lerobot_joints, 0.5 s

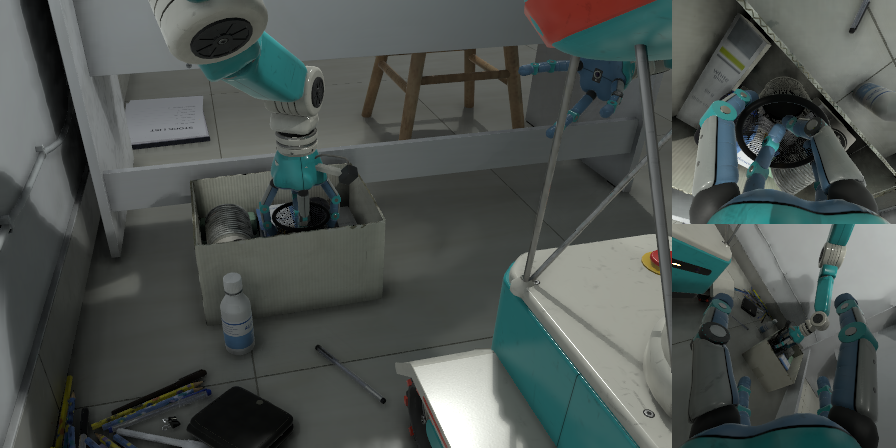R joints 55 17 -5 43 97 -101 -31, 491 -103 323, -36 93 -12, 92 37 15, 126, tips 0 -73 123, 72 0 123, 0 72 123, -72 0 123. L joints 59 36 -57 57 56 -58 33, 530 284 128, 0 -1 -100, -100 0 0, 0, tips 0 7 123, 44 0 126, 0 -7 124, -44 0 126. Torso joints 20. Camera -252 406 609, 83 -19 -52, -23 -97 -1
{"right_j1.pos": 54.8, "right_j2.pos": 16.6, "right_j3.pos": -4.8, "right_j4.pos": 43.3, "right_j5.pos": 96.6, "right_j6.pos": -101.4, "right_j7.pos": -30.6, "right_grip.pos": 100, "right_thumb_x.pos": 0.0, "right_thumb_y.pos": -72.6, "right_thumb_z.pos": 123.2, "right_index_x.pos": 72.4, "right_index_y.pos": 0.0, "right_index_z.pos": 123.3, "right_middle_x.pos": 0.0, "right_middle_y.pos": 72.4, "right_middle_z.pos": 123.3, "right_ring_x.pos": -72.4, "right_ring_y.pos": 0.0, "right_ring_z.pos": 123.3, "left_j1.pos": 58.7, "left_j2.pos": 36.0, "left_j3.pos": -57.5, "left_j4.pos": 56.7, "left_j5.pos": 55.5, "left_j6.pos": -58.4, "left_j7.pos": 32.8, "left_grip.pos": 0, "left_thumb_x.pos": 0.0, "left_thumb_y.pos": 6.7, "left_thumb_z.pos": 123.5, "left_index_x.pos": 44.4, "left_index_y.pos": 0.0, "left_index_z.pos": 125.6, "left_middle_x.pos": 0.0, "left_middle_y.pos": -6.9, "left_middle_z.pos": 123.6, "left_ring_x.pos": -44.0, "left_ring_y.pos": 0.0, "left_ring_z.pos": 125.5, "t1.pos": 20.1}

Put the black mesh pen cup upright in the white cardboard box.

{"right_j1.pos": 54.8, "right_j2.pos": 16.6, "right_j3.pos": -4.8, "right_j4.pos": 43.2, "right_j5.pos": 96.6, "right_j6.pos": -101.4, "right_j7.pos": -30.6, "right_grip.pos": 100, "right_thumb_x.pos": 0.0, "right_thumb_y.pos": -72.5, "right_thumb_z.pos": 123.2, "right_index_x.pos": 72.3, "right_index_y.pos": 0.0, "right_index_z.pos": 123.3, "right_middle_x.pos": 0.0, "right_middle_y.pos": 72.3, "right_middle_z.pos": 123.3, "right_ring_x.pos": -72.3, "right_ring_y.pos": 0.0, "right_ring_z.pos": 123.3, "left_j1.pos": 59.9, "left_j2.pos": 27.8, "left_j3.pos": -56.9, "left_j4.pos": 39.6, "left_j5.pos": 57.2, "left_j6.pos": -51.3, "left_j7.pos": 24.3, "left_grip.pos": 0, "left_thumb_x.pos": 0.0, "left_thumb_y.pos": 6.6, "left_thumb_z.pos": 123.4, "left_index_x.pos": 36.0, "left_index_y.pos": 0.0, "left_index_z.pos": 125.7, "left_middle_x.pos": 0.0, "left_middle_y.pos": -6.6, "left_middle_z.pos": 123.5, "left_ring_x.pos": -37.0, "left_ring_y.pos": 0.0, "left_ring_z.pos": 125.6, "t1.pos": 20.2}
